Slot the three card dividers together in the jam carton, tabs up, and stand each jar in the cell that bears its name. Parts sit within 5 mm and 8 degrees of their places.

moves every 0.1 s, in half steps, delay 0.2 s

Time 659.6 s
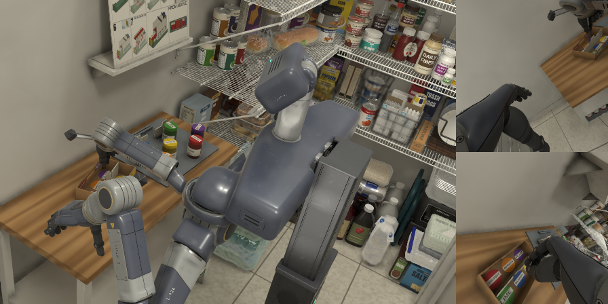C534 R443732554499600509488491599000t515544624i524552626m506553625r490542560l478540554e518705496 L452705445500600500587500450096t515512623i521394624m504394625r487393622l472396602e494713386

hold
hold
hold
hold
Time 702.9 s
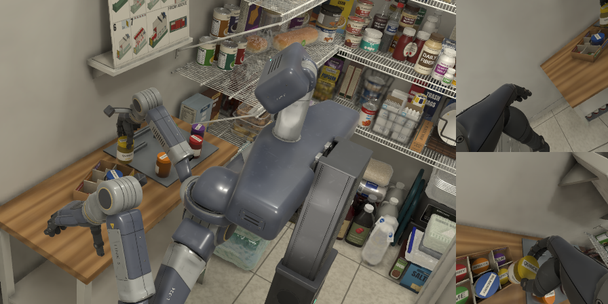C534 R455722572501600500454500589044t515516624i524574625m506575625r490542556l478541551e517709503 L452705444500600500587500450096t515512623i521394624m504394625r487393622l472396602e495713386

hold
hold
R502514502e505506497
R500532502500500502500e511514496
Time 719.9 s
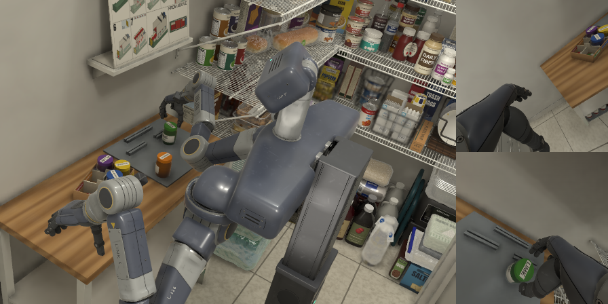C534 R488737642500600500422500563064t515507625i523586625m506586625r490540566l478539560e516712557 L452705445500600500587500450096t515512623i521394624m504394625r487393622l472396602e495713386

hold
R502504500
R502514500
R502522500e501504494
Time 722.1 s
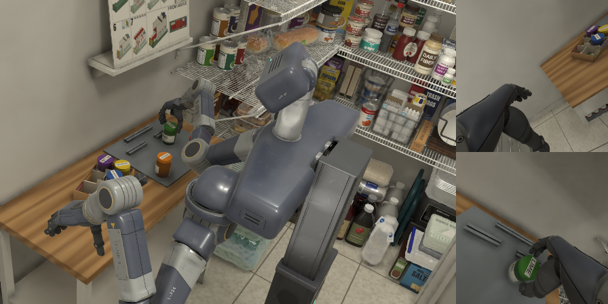C534 R488744642500600500422500563059t515509625i523583625m506583625r490540566l478539560e517715555 L452705445500600500587500450096t515512623i521394624m504394625r487393622l472396602e495713386

Rt500504500i500495500m500495500
Rt500504500i500495500m500495500
Rt500504500i500495500m500498500
Rt500504500i501500500m500501500
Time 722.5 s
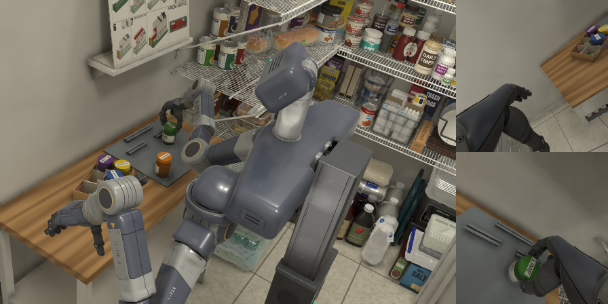C534 R488744642500600500422500563049t515514625i523577625m506578626r490540566l478539560e517715555 L452705445500600500587500450096t515512623i521394624m504394625r487393622l472396602e495713386

Rt501507499i500497499m500496499r500500499
Rt501517497i499492498m500491497r500500497l501500497
Rt502526494i498486497m500486496
Rr500500497
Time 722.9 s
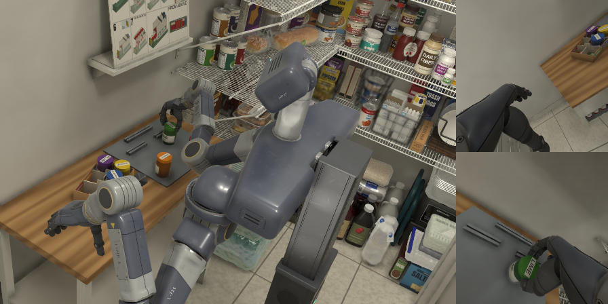C534 R488744642500600500422500563047t515515625i524577625m506577626r490540566l478539560e517715555 L452705445500600500587500450096t515512623i521394624m504394625r487393622l472396602e495713386

R502492500t502526494i499485497m500486496r500500497l501500497
R502474500t502525494
R499454496r500500497
R497438486t502526494i498486498m499487497r500501497l500500498
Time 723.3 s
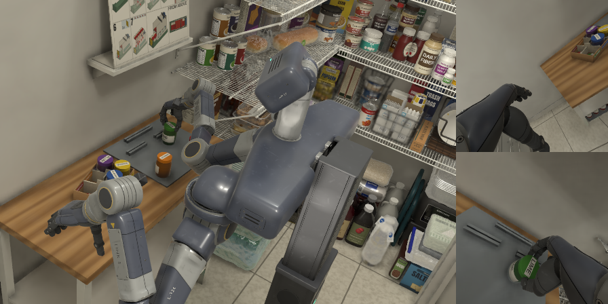C534 R488744642500600500422500563044t515517624i524575625m506576625r490540562l479539556e517714555 L452705445500600500587500450096t515512623i521394624m504394625r487393622l472396602e495713386

R493436475
R488442466
R484452454m500487496r500501498l500501498e482484471
R477460440
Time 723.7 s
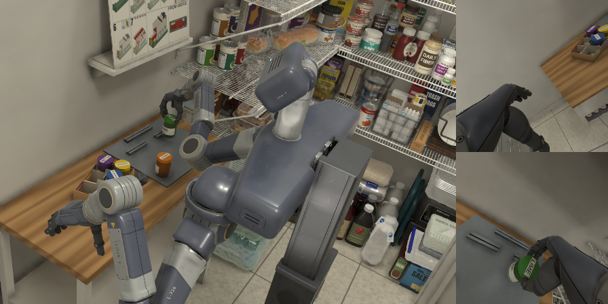C534 R487731639500600501422500563043t515517624i524575626m506575625r490541559l479539553e514710554 L452705445500600500587500450096t515512623i521394624m504394625r487393622l472396602e495713386

R472466428
R470474417r500501499l500501499
R466482409
R465490405e501514428
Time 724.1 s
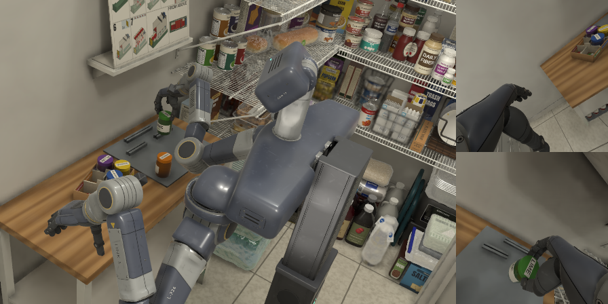C534 R482724627500600501422500563043t515517624i524575626m506575625r490542557l478540552e511710547 L452705445500600500587500450096t515512623i521394624m504394625r487393622l472396602e495713386

R465494403e505512427
R462496402e511514430
R462496402e518514433
R462498402e519512438
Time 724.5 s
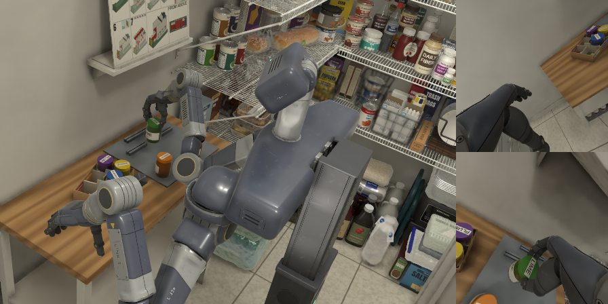C534 R473721604500600501422499563043t515517624i524575626m506575625r490542556l478541551e513714527 L452705445500600500587500450096t515512623i521394624m504394625r487393622l472396602e495713386

R462498402e522510440
R465498403e521508444
R463498404e522506448
R462498402e520504453
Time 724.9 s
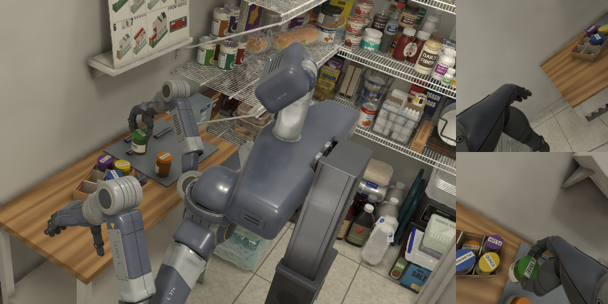C534 R464721582500600501422500563043t515517624i524575626m506575625r490542556l478541551e518717514 L452705445500600500587500450096t515512623i521394624m504394625r487393622l472396602e495713386

R462498402e521500457
R465498403e518498461
R466498407e515494464
R469498415
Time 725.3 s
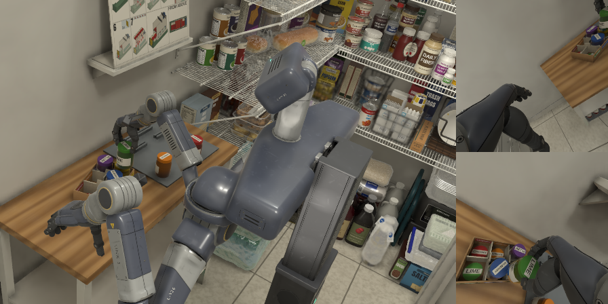C534 R456721563500600501422500563043t515517624i524575626m506575625r490542556l478541551e522717506 L452705445501600500587500450096t515512623i521394624m504394625r487393622l472396602e495713386

R475500432
R484506456
R493508477
R500506492
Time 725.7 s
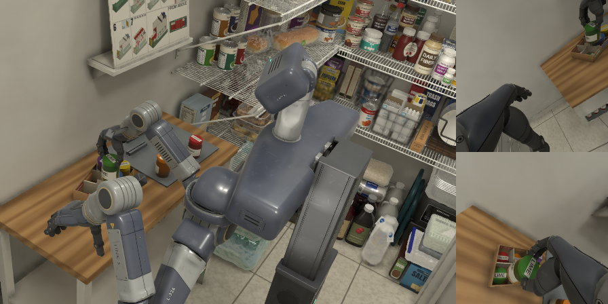C534 R449722545500600501422500563043t515517624i524575626m506575625r490542556l478541551e525717499 L452705444500600500587500450096t515512623i521394624m504394625r487393622l472396602e494713386

hold
hold
R502496502
R502502502
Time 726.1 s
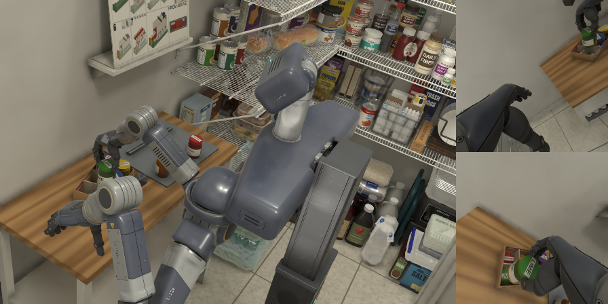C534 R448724541500600500422500563043t515517624i524575626m506575625r490542556l478541551e526717499 L452705445500600500587500450096t515512623i521394624m504394625r487393622l472396602e494713386

R502520502
R502534502498500502500
R502534502
R502530502
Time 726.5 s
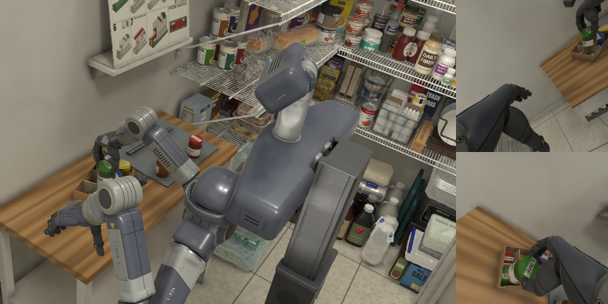C534 R447726542500600500422500563043t515517624i524575626m506575625r490542556l478541551e526718499 L452705444500600500587500450096t515512623i521394624m504394625r487393622l472396602e494713386

R504528499
R504530499
R504538499
R502542500e516514501
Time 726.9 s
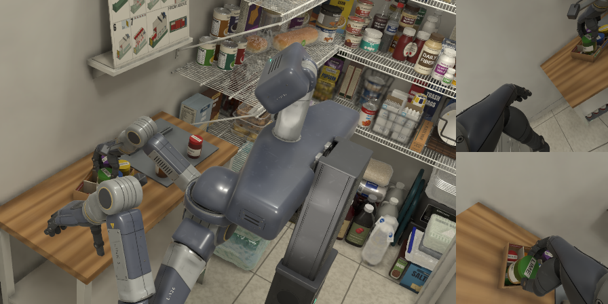C534 R447733542499600500422499563043t515517624i524575626m506575625r490542556l478541551e530722500 L452705445500600500587500450096t515512623i521394624m504394625r487393622l472396602e494713386

R502534500
R502524500
R502518502
R504512501
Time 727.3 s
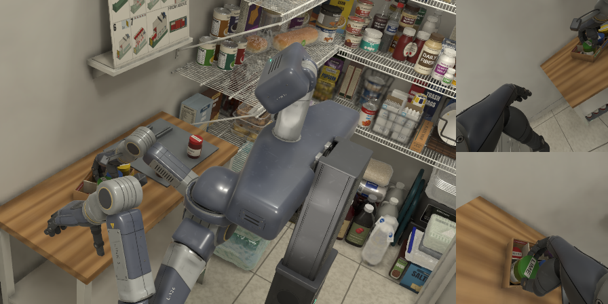C534 R447742541499600500422500563043t515517624i524575626m506575625r490542556l478541551e534726501 L452705445500600500587500450096t515512623i521394624m504394625r487393622l472396602e494713386

R504506501
hold
hold
R502500500t500516497i499491498m500492498
